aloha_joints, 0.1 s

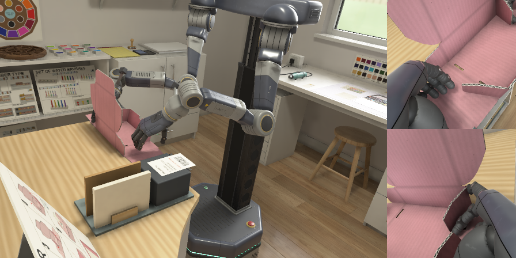R joints -30 30 68 76 36 -84 -23, 541 -115 843, -4 82 -57, 100 6 2, 96, tips 15 -32 113, 20 132 106, 4 65 125, -9 33 67, -19 34 63. L joints 32 31 -41 87 42 -79 -6, 520 118 859, -17 -24 -96, -90 44 5, 65, tips 15 -7 124, 21 -87 125, 4 -87 125, -12 -87 122, -27 -89 109. Torso joints 585. Base. Camera 1049 942 1389, -59 -68 -43, -78 61 10
[0.553, 0.533, -0.709, 1.519, 0.734, -1.383, -0.107, 0.67, 0.015, -0.007, 0.124, 0.021, -0.087, 0.125, 0.004, -0.087, 0.125, -0.012, -0.087, 0.122, -0.027, -0.089, 0.109, -0.519, 0.515, 1.185, 1.320, 0.636, -1.473, -0.403, 1.00, 0.015, -0.032, 0.113, 0.020, 0.132, 0.106, 0.004, 0.065, 0.125, -0.009, 0.033, 0.067, -0.019, 0.034, 0.063, 0.585, 0.000, 0.000, 0.000]

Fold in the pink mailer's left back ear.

[0.520, 0.673, -0.663, 1.333, 0.799, -1.410, -0.116, 0.68, 0.015, -0.007, 0.124, 0.021, -0.088, 0.125, 0.004, -0.086, 0.125, -0.012, -0.087, 0.122, -0.027, -0.089, 0.109, -0.515, 0.516, 1.182, 1.299, 0.619, -1.466, -0.405, 1.00, 0.015, -0.030, 0.115, 0.021, 0.130, 0.107, 0.000, 0.074, 0.128, -0.010, 0.033, 0.067, -0.018, 0.035, 0.063, 0.585, 0.000, 0.000, 0.000]
